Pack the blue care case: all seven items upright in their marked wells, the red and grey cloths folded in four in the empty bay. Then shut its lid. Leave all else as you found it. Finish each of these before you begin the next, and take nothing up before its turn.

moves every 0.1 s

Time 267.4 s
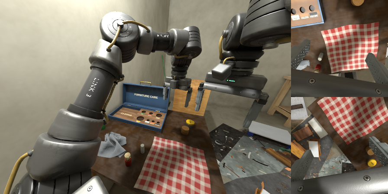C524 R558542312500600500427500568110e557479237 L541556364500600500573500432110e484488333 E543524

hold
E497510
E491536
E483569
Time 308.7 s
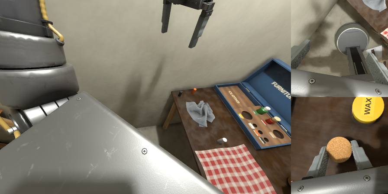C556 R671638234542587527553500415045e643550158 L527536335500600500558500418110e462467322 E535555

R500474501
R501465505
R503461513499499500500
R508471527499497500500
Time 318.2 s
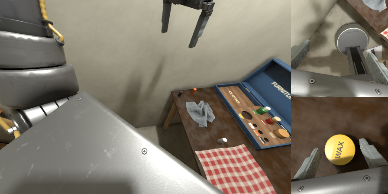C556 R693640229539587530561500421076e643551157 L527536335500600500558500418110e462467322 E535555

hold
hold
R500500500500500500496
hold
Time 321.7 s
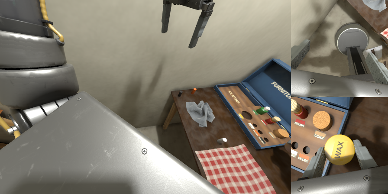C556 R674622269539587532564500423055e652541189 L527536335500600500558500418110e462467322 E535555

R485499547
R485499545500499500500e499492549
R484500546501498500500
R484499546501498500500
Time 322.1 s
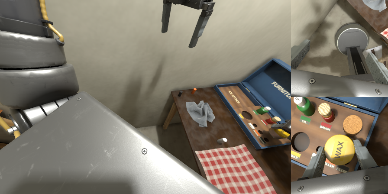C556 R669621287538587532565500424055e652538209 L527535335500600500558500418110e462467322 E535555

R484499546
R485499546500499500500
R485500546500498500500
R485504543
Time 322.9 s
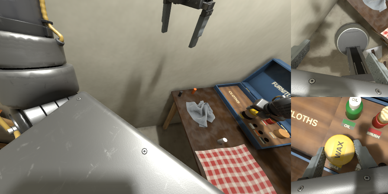C556 R660627315537587533567500426055e646542236 L527536335500600500558500418110e462467322 E535555

R500506499
hold
hold
hold
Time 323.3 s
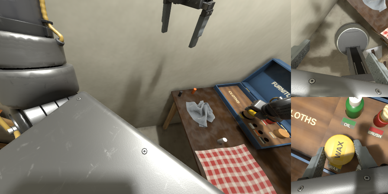C556 R660629315537587534567500426055e646543236 L527535335500600500558500418110e462467322 E535555

hold
R500501499
R499503499
R499504500
R499504500
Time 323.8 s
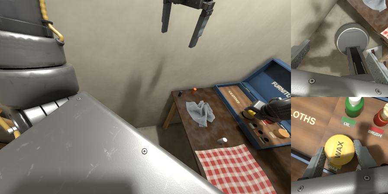C556 R659630315537587534567500426055e646544236 L527535335500600500558500418110e462467322 E535555

R500504500
R500504500
R500504500
R499505500
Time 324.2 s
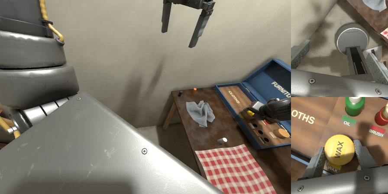C556 R659632315537587534567500426055e646545237 L527535335500600500558500418110e462467322 E535555

R500505500e499500501
R500505500
R500504500
R499504500
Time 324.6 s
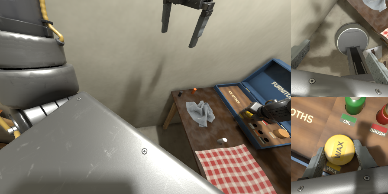C556 R659634315537587534567500426055e645546237 L527536335500600500558500418110e462467322 E535555

R500503500
R500502500
hold
hold
R500502499500500500513
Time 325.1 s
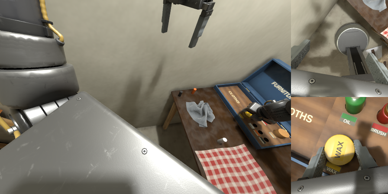C556 R660634315537587534567500426055e645546238 L527536335500600500558500418110e462467322 E535555

hold
hold
hold
R499499500
hold
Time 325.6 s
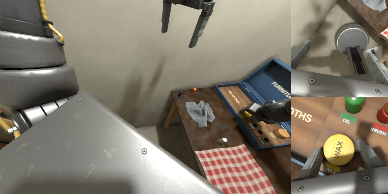C556 R659635314537587534567500426068e645546237 L527536335500600500558500418110e462467322 E535555

hold
hold
R500496500
R500492500
R500483500
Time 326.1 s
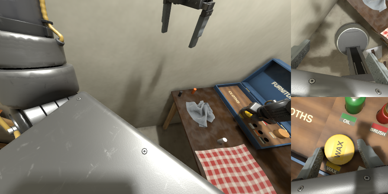C556 R659634314537587534567500426068e645546237 L527536335500600500558500418110e462467322 E535555

R499477500500499500500
R494473496500496500500
R487476491500492500496
R479484486500488500500
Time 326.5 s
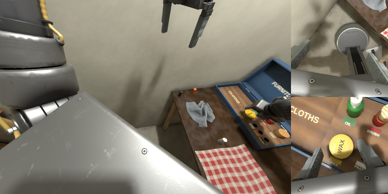C556 R657624313535586536571500429068e647540233 L527536335500600500558500418110e462467322 E535555

R474493484500484500500
R471499482500483500500
R471501482500482500495e506497478
R471501482500482500500e505497479
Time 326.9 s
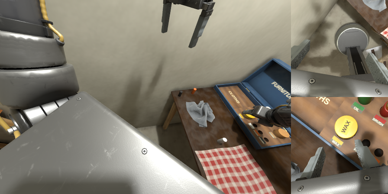C556 R646623306527586543585500447059e649539224 L527536335500600500558500418110e462467322 E535555

R471501481499482501500e505500478
R470501481499482501500
R470501481500483501495
R471501481500483500500
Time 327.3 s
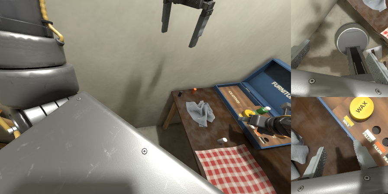C556 R635623299516587547595500469054e651539216 L527535335500600500558500418110e462467322 E535555

R470501480500482500500
R470500481500482500500
R470500480500482500496
R471500481500482500500
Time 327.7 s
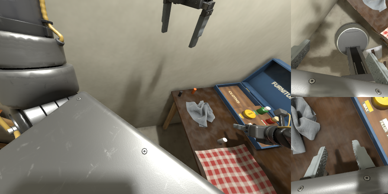C556 R623623291504587550600499493050e652541208 L527535335500600500558500418110e462467322 E535555

R470501480500482501496e501501486
R470501480500482501500
R471501480500483500500
R475501483500485500500
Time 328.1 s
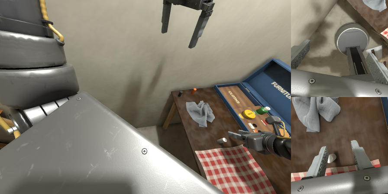C556 R611624283492586550599500517046e653542203 L527536335500600500558500418110e462467322 E535555

R479501486499488500500
R486500491499492501500
R492500495500495501500
R496500498
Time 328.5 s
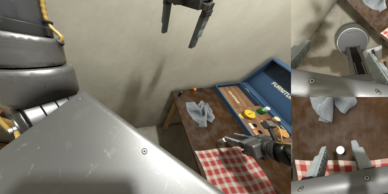C556 R605624279485587548596500529046e653543201 L527536335500600500558500418110e462467322 E535555

R498500499500499500500
hold
hold
hold
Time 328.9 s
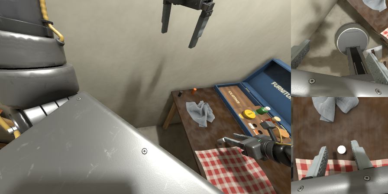C556 R605624279485587548595500530046e653543201 L527536335500600500558500418110e462467322 E535555

R501502500500500500497
R501504500
R500507499
R500511500
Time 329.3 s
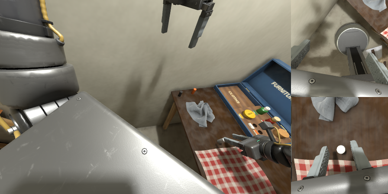C556 R605626279485587548595500530043e653544201 L527536335500600500558500418110e462467322 E535555

R500516500
R500519500
R499520500
R500520500500501499497
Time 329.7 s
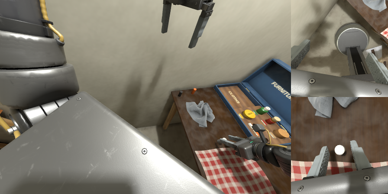C556 R605633279485587547595500530043e653549202 L527536335500600500558500418110e462467322 E535555

R500518499
R500515499
R499510500e501504502
R500505500
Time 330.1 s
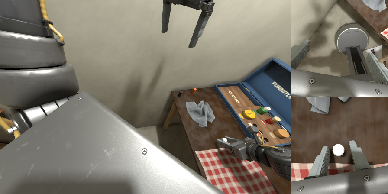C556 R605638279486587548596500529040e653553203 L527536335500600500558500418110e462467322 E535555

R500502500
hold
hold
R500500500500500500496
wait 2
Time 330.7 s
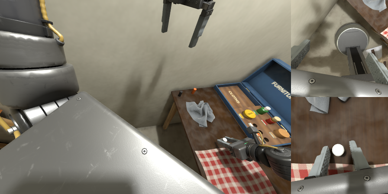C556 R605639279486587548596500529036e653553203 L527535335500600500558500418110e462467322 E535555

hold
R500500500500500500496
hold
R500500500500500500496
